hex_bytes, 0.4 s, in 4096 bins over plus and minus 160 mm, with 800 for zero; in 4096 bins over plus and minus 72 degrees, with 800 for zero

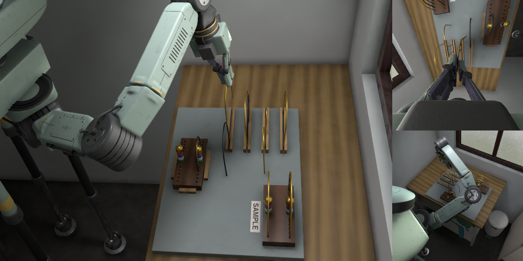R -8 829 932, 25 97 -2, -95 25 21, 2. Base. Camera 1126, -7 74 67, 100 10 0

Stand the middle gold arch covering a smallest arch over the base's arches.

A6CAE9A2B80280578BFFF800800800
